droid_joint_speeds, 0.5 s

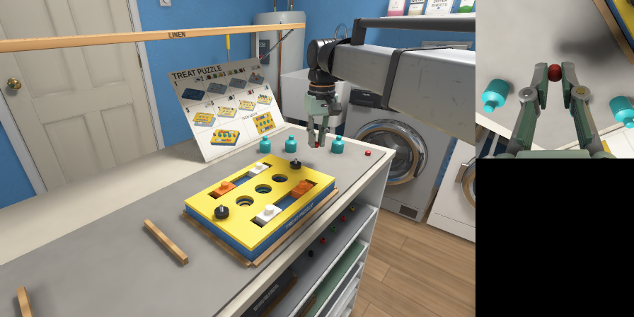R joints 37 91 164 164 0 -91 2, 679 -475 86, 0 -1 -100, 62 78 -1, 14. Torso joints 668. Camera 355 143 387, 64 -61 -46, -71 -71 -4

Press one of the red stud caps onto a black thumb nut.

[-0.17, 0.06, -0.047, -0.047, 0.00, -0.06, -0.50, 1.00, 0.000]
